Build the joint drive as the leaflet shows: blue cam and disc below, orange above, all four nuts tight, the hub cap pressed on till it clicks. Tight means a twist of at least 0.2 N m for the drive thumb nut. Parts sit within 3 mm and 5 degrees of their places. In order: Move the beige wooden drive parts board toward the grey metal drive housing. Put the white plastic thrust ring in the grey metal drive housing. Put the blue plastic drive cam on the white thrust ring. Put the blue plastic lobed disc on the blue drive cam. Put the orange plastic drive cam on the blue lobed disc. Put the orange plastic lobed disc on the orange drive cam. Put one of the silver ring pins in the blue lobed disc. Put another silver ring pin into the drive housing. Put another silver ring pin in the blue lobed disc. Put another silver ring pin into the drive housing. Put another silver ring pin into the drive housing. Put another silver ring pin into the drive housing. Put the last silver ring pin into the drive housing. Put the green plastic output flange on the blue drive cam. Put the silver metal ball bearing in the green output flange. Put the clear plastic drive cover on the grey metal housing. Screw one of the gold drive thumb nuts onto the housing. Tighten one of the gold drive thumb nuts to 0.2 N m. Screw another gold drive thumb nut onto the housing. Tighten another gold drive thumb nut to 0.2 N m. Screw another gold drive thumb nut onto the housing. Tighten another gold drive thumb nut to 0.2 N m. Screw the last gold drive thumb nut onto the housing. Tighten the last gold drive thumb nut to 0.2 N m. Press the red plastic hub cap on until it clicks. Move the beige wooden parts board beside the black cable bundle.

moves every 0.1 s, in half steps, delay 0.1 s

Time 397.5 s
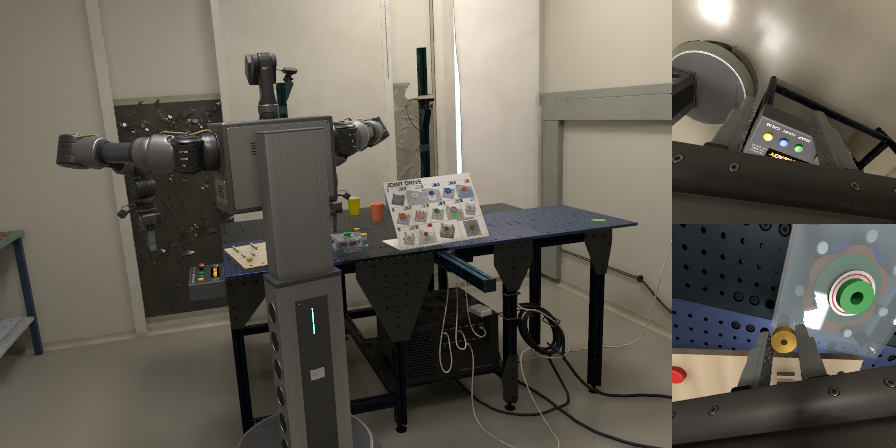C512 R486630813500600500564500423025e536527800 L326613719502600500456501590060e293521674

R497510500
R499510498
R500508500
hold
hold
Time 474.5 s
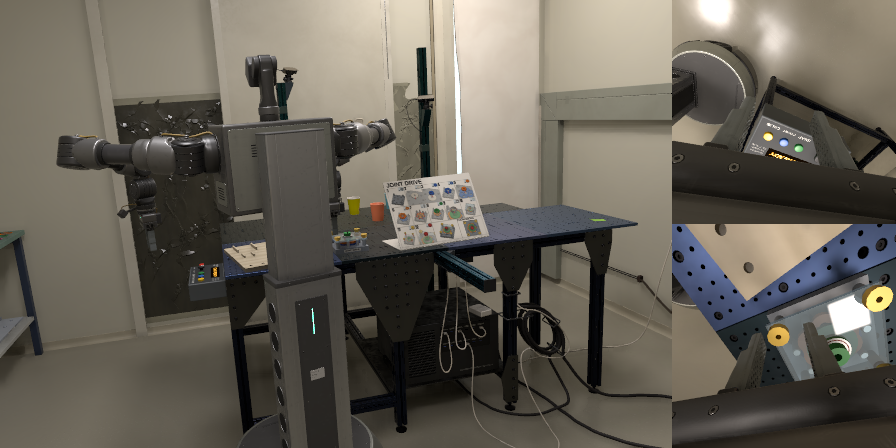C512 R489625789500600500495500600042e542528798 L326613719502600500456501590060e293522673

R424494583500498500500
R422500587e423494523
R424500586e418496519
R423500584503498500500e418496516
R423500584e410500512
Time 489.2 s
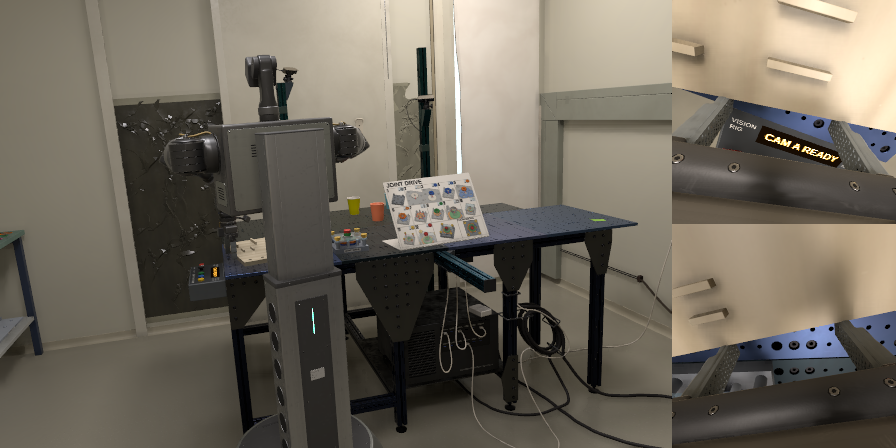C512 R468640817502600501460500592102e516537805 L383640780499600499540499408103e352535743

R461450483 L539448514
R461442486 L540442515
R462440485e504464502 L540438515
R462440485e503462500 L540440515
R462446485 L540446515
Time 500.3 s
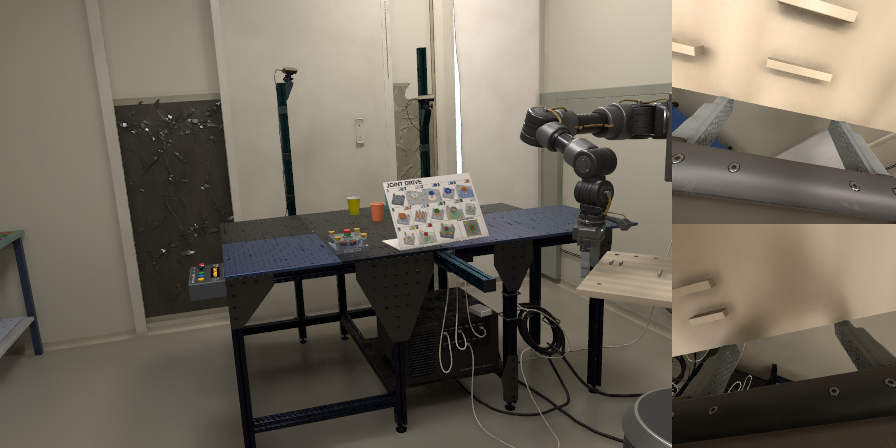C512 R664623603499600501439500421102e649526654 L737623546502600500561499579103e787521535

L465488530 B500500467
B500500462
B500500457
B500500452
B500500449
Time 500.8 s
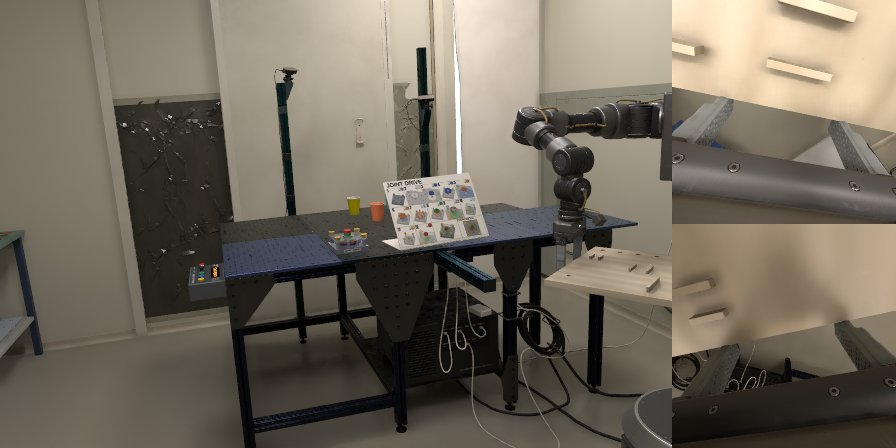C512 R657623622499600502429500430102e649526674 L722623556502600499571499571103e770521538

R526488471 B500500445
B500500441
L474488536 B499500436
B499500434
B500500430
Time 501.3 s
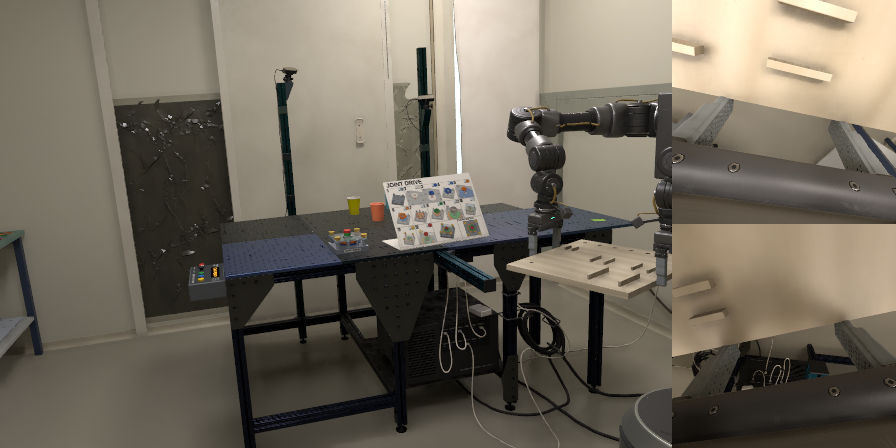C512 R652623654499600502415500447102e656526707 L701623576502600499584499554103e744521548

B500500427
R516490464 L482488540510498507500 B500500426
B500500422
B499500420
B499500419
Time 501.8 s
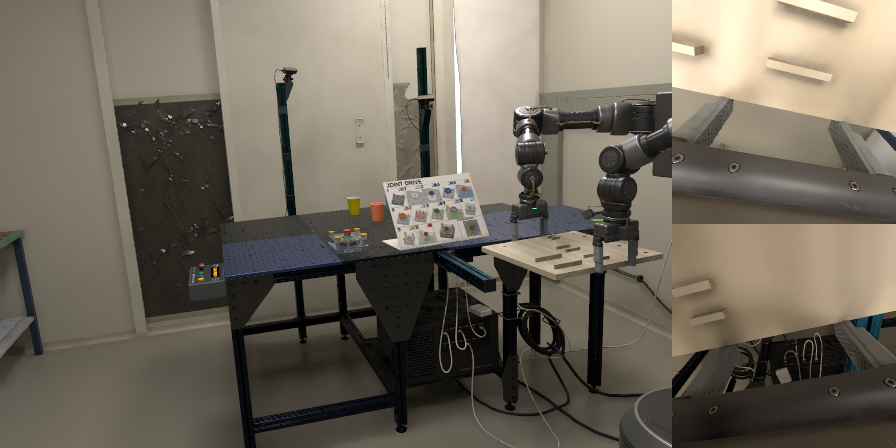C512 R656623696500600502404500472102e674526746 L681623607501600499596499528103e715521569

B500500418
L496488542 B500500415
B500500416
R501488460 B500500415
B499500413
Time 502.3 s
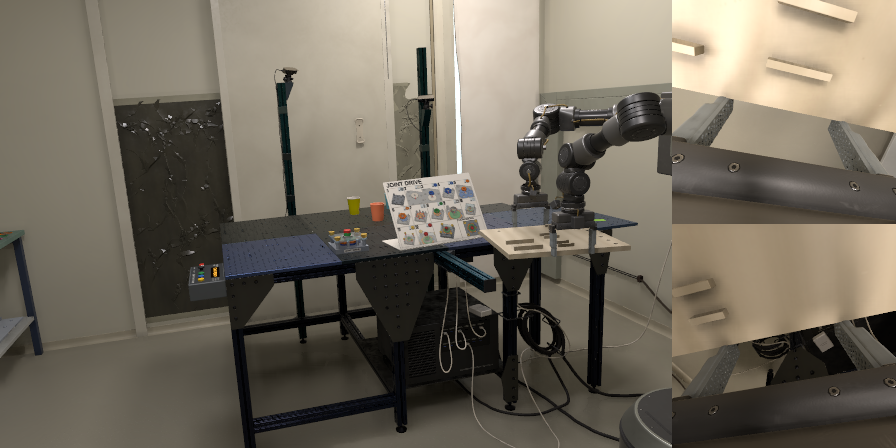C512 R674623740500600502400500504102e707526782 L670623648501600498600499496103e690521600

L508488543 B499499414
B500499415
B500499416
B500499416
R485488462489498505500 B500499418
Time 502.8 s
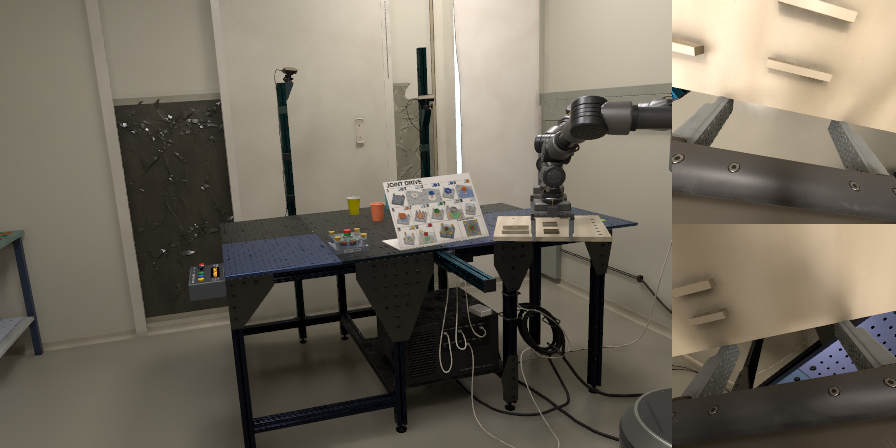C512 R706623778501600502407500536102e751526806 L673623691500600498593499464103e677521640

B499499420
B499499422
B499499423
B500499426
R472488468 B500499430
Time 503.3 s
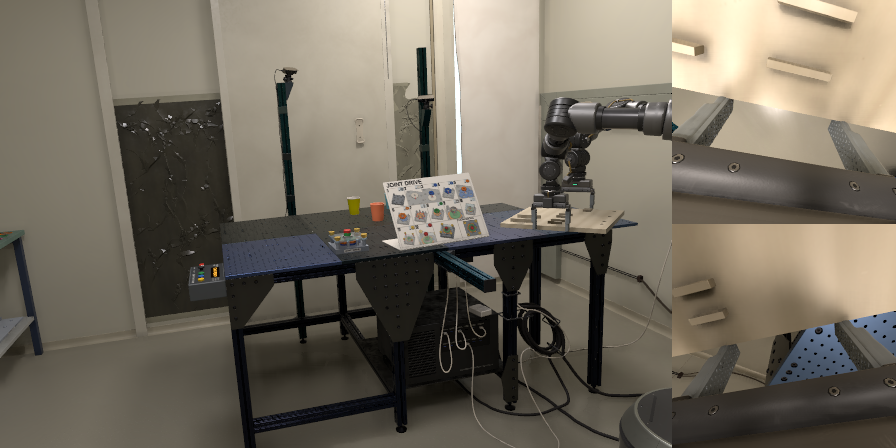C512 R746623801501600501422500562102e797526815 L688623729500600498578499438103e676521679

B499499432
B499499436
B500499438
B500499443
B499499448
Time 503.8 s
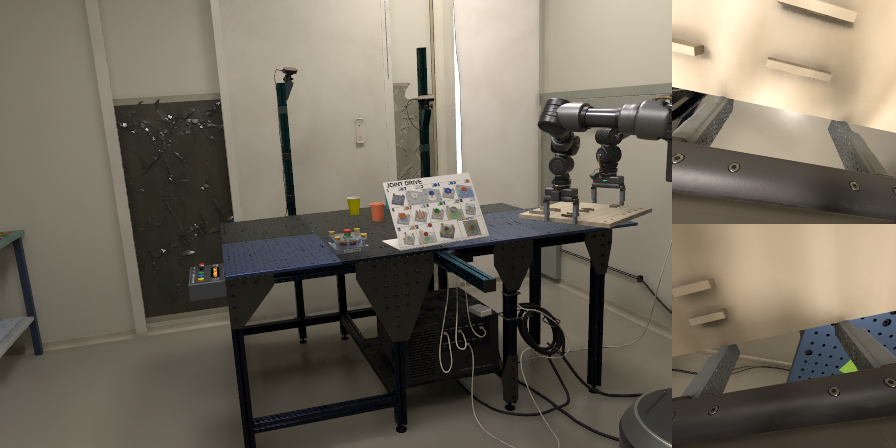C512 R783623811502600501440500580102e835526811 L709623755499600498560499420103e684521710

R462488478 B499499452
L536488519 B499499455
B499499460
L537488518 B499499465
B500499470
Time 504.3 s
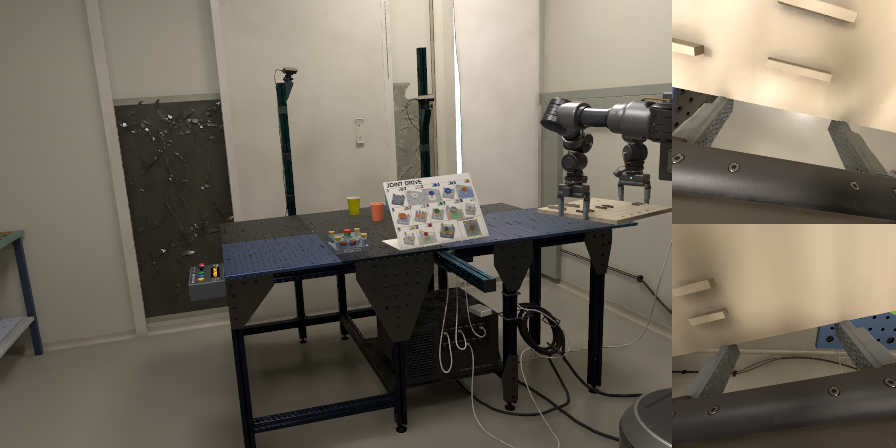C512 R810623811502600500455500589102e862526803 L727623770499600498545499411103e695521730

R460490485 B500499475
B500499480
B499499485
R458486486 L538488512 B499499490
hold
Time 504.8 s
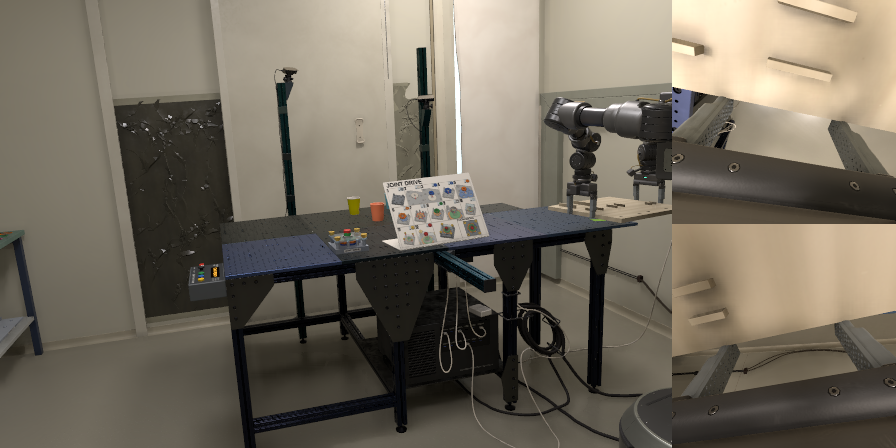C512 R823623810502600500463500593102e874526797 L737623777499600498537499407103e701521739

hold
R459490487
hold
hold
hold
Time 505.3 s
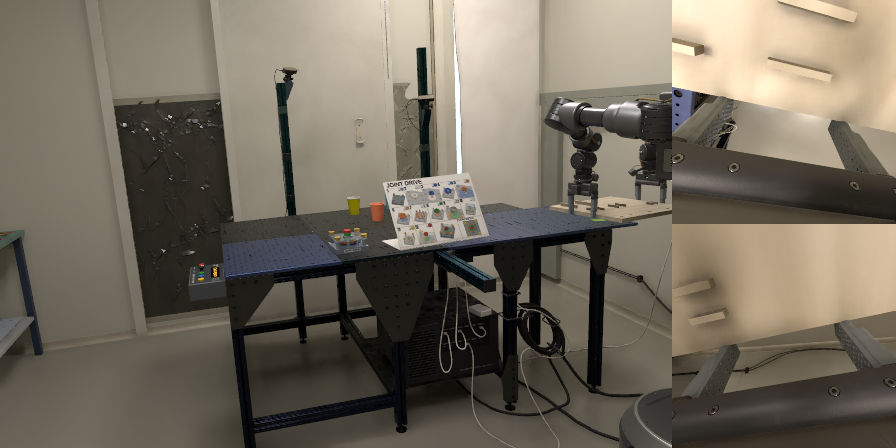C512 R824623810502600500464500593102e875526796 L737623777499600498536499407103e702521740

B501500500
B507500501
B517500504
B528500511
B538501518
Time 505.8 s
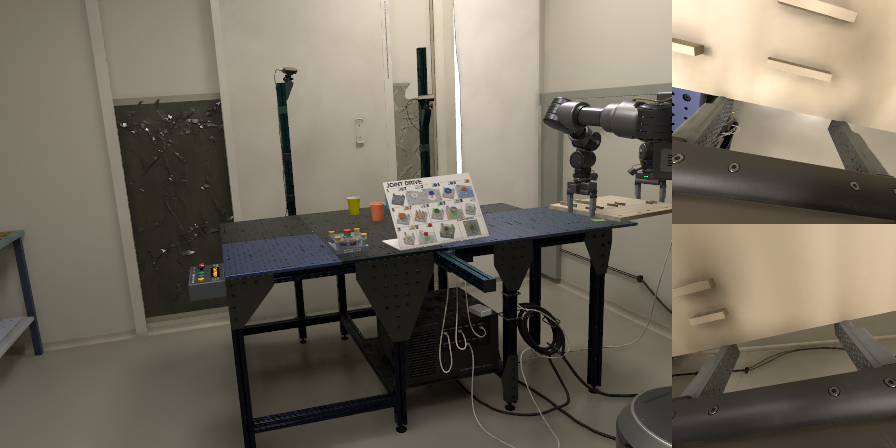C512 R824622813502600501465500594102e875526798 L737622781498600499535500406103e701521744

B547502521
L534492517 B554502521
B559502520
B562503520
B563503520
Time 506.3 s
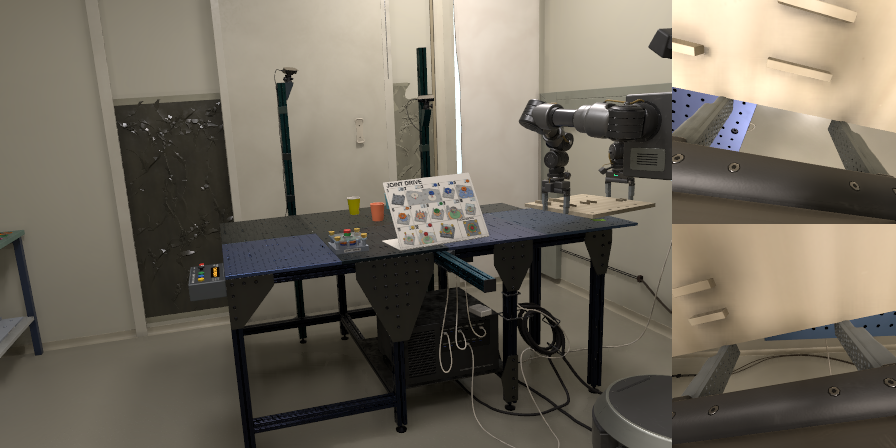C512 R803623841502600500460500592102e857526826 L718623804499600498540499408103e686521763

B564503517
B562503515
B558503513
B552502510
B544502506
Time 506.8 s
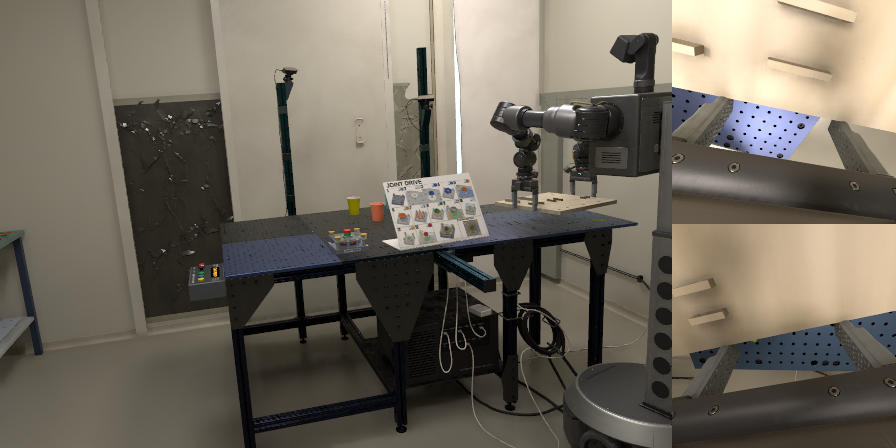C512 R778623871502600500454501589102e832526860 L695623829499600498546499411103e666521786

B535502505
B526502503
B515501500
hold
hold
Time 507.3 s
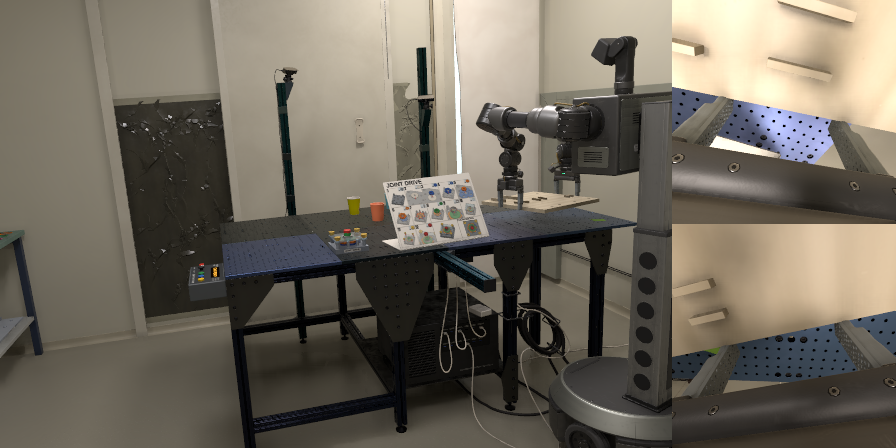C512 R768623884502600500453501588102e820526876 L686623840499600498548499412103e656521798

hold
hold
hold
hold
hold
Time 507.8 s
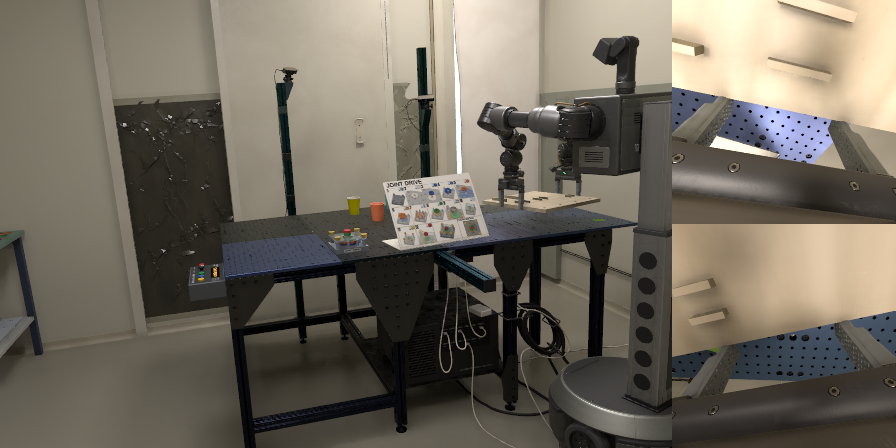C512 R768623883502600500453500588102e821526876 L687623840499600498548499412103e656521799

hold
B500500500
hold
hold
hold
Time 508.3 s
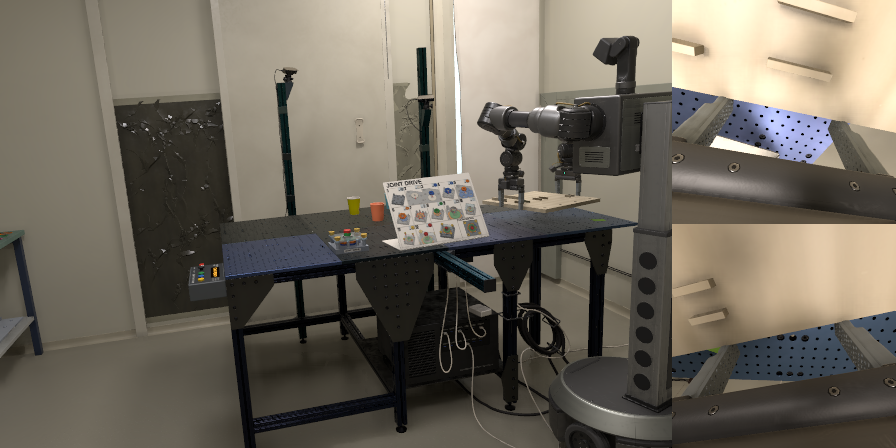C512 R768623883502600501453500588102e820526876 L687623839499600498548499412103e656521798

hold
hold
R458492486 L535492522
R453498492 L528498529
R444506500 L519506538
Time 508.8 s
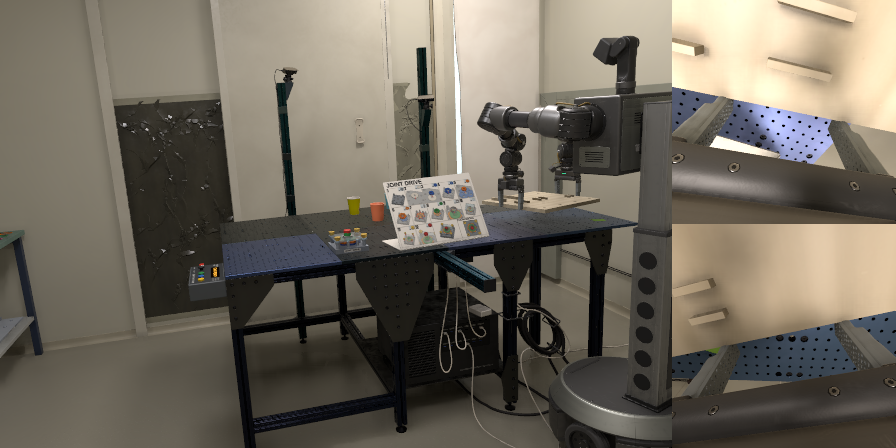C512 R768623884502600501453500588102e820526876 L686623840499600498548499412103e656521799

R437514505 L511514544
R429524511 L505524548
R424528514 L501530553
R422532518 L498534556
R424534517 L499536554
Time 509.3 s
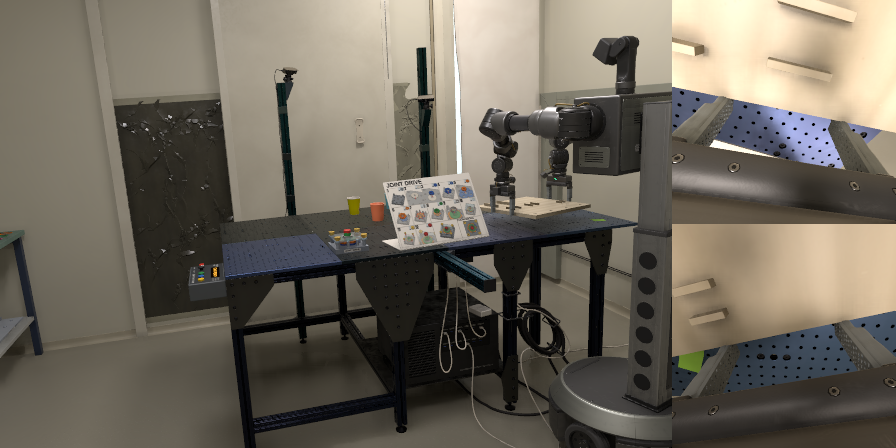C512 R760631891502600500453501588102e811531877 L678631848499600498547499412103e658527800

R428534512 L503534552
R434528507 L508528546
R440522501 L515522538509498491500
R447518494 L523518533e518540504
R455512488 L530514525
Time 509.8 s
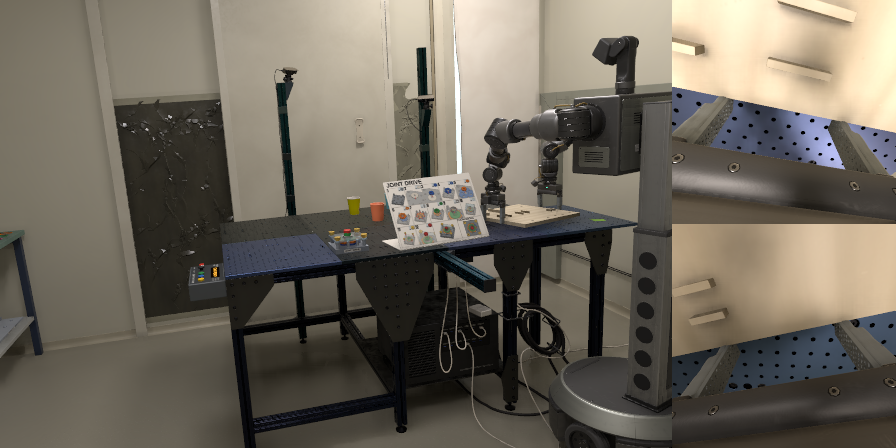C512 R752642899502600500453501588102e799539875 L671641855499600499547499412103e664538802

R460508482 L536510519
R462504481 L537504518
R463500479 L539502517
R463496479 L540500518
R463496479 L537498518
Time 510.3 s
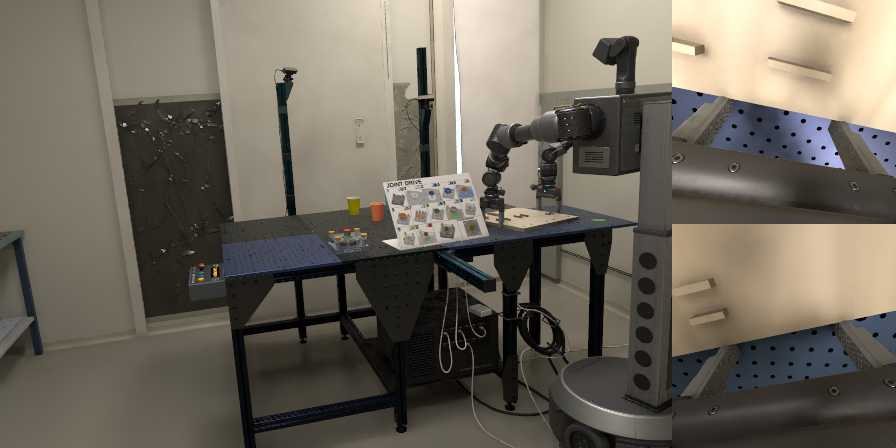C512 R752646899501600500453500588102e796542874 L670646855499600499547499412103e666543802

R462496481 L537496518
R464496481 L537496518
R471494484497498507500 L531496512505498494500
R479494488498498504500 L523494508504500495500
R487494492500498503500 L513494505502500496500
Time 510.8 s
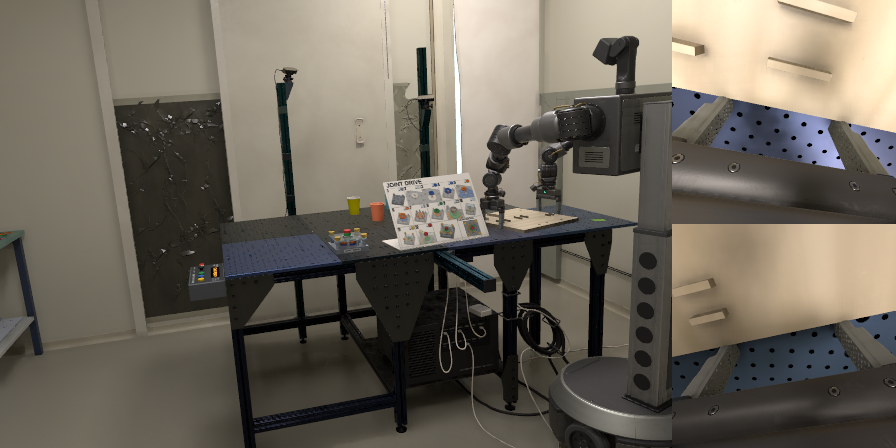C512 R752647899502600501453500588102e796543874 L670647855498600499547500412103e666544802

R493494497498498501500 L506494501502500499500e497508500
R501494502498498501500 L499494496500500500500
R508492504500498500500 L493494493
R511492505 L488494494
R508494504 L492494496
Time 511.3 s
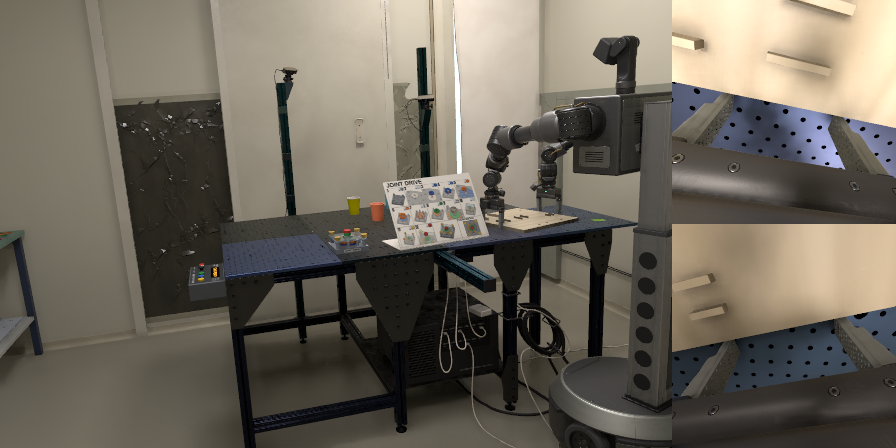C512 R753646900503600502452500588102e795543874 L669646854498600499547500412103e666545802

L496496498
hold
hold
R502484499500500503500 L500484500
R502464499498500504500 L502464499502500496500
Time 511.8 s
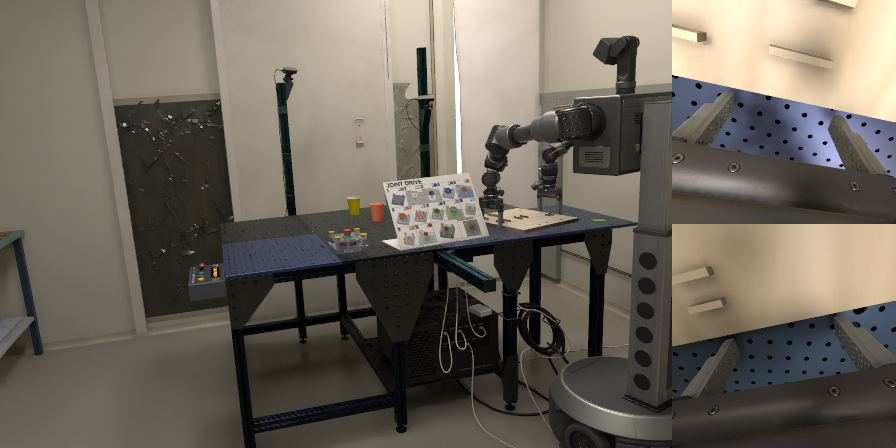C512 R753645900502600501452500588102e796542874 L668645854498600499547500412103e664544801

R500434500e520452508 L502436499
R501414494500500503500e524436510 L502414496
R510402486 L510402486
R523404474 L520404473
R537416459 L536414457
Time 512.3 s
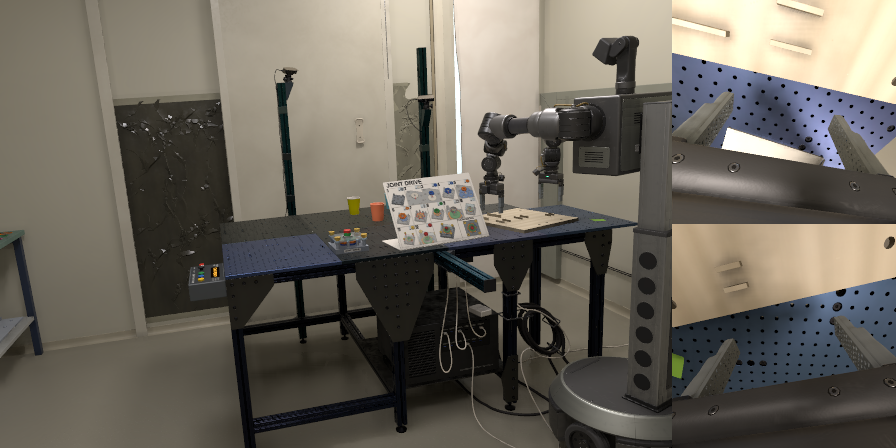C512 R755625898500600501452499588102e804530876 L670626852500600501547501412103e656531799

R545428449 L545428449
R545442449 L543442450
R536454457 L536456457
R525470470e528470495 L525470470
R514484482e509474496 L513482481
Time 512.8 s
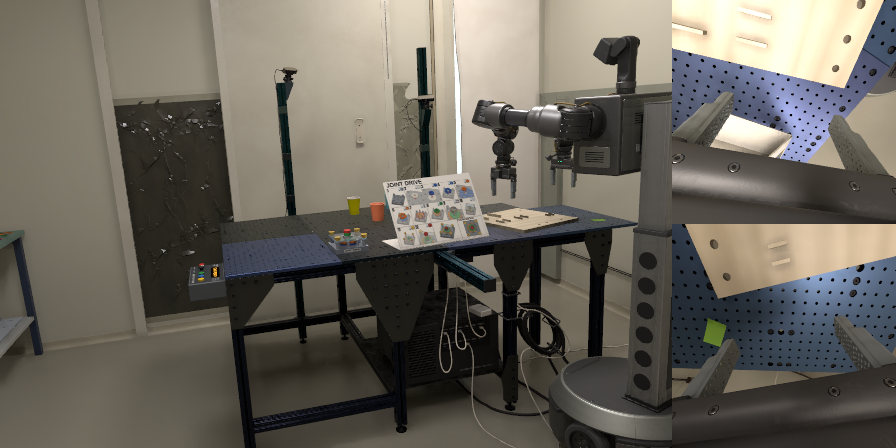C512 R765609886499600502452498588102e819519876 L680609841500600501547501412103e648518794

R507492493 L506490491
hold
R502500499499500498500
hold
hold
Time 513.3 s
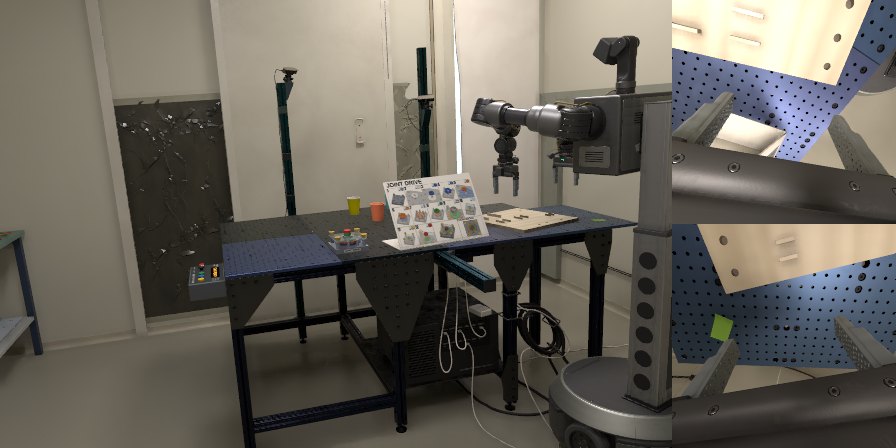C512 R766608885500600501452499588102e821515875 L681608839500600500547500412103e648516793

hold
hold
hold
hold
hold
